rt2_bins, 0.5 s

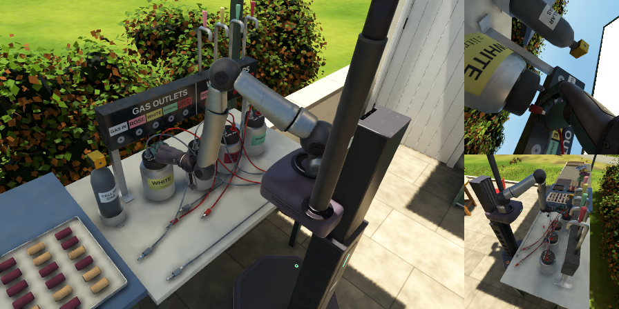R 582 246 241, 92 -40 -6, 40 91 12, 10, tips 13 34 125, 25 59 126, 5 58 125, -10 43 56, -22 41 51. Base. Camera -287 766 993, 53 -57 -62, -70 -71 5

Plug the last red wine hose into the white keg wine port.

0 128 127 115 132 126 127 254 128 128 128 128 128 128 128 128 128 128 128 128 128 128 128 128 128 128
